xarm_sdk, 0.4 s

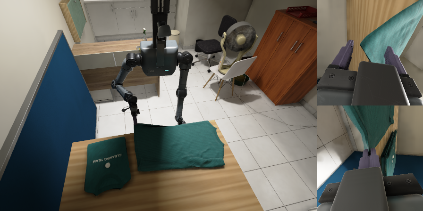R 521 -235 805, 91 11 -41, 40 5 91, 4. L 504 245 577, 84 10 53, -53 -6 85, 74. Base. Camera 1256 -118 1838, -66 6 -75, 9 100 1
right.set_servo_cartesian([520.8, -234.8, 805.5, 114.0, 0.1, 96.6])
right.set_gripper_position(39)
left.set_servo_cartesian([504.4, 244.8, 576.8, 57.9, 0.1, 96.6])
left.set_gripper_position(665)
base.move(0.0, 0.0, 0.0)

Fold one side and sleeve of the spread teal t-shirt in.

right.set_servo_cartesian([519.8, -235.2, 805.5, 114.0, 0.1, 96.6])
right.set_gripper_position(42)
left.set_servo_cartesian([522.3, 246.4, 595.9, 58.0, 0.0, 96.5])
base.move(0.1, 0.0, 0.0)
